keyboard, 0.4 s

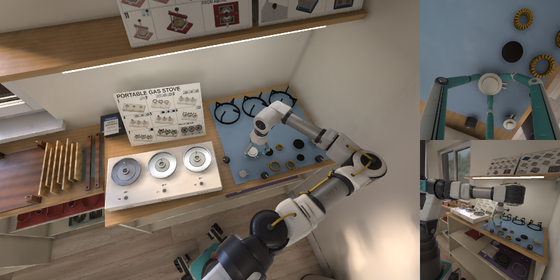R 223 936 457, 0 100 0, 16 0 -99, 52, tips 0 -32 199, 28 16 199, -28 17 199. Base. Head -39 60. Camera 1766, 0 87 49, 100 0 0

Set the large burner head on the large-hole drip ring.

> a30 r36 s7 q13 x15
